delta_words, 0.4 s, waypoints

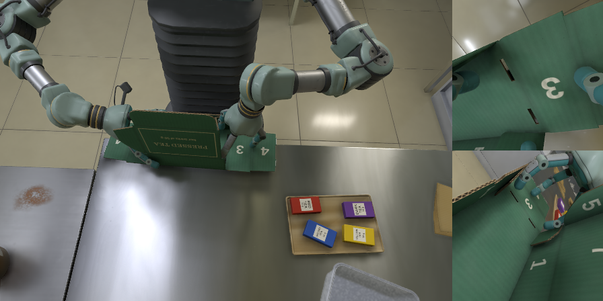R -150 707 411, 95 30 -6, 9 -48 -87, 142, tips 0 -101 135, 72 41 146, -78 48 141. L 36 742 401, -21 98 -6, 98 21 -1, 99, tips 0 56 147, 46 -31 147, -53 -29 147. Base. Camera 789, 2 89 45, 100 -2 0

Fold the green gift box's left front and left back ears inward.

R right 8 up 1 near 1 tipright 1t500517510i495497502m510491506 L left 4 up 36 away 9 tipnear 1 cw 1 tipleft 1 open 7t500497500i504502499m501493499 B500500500
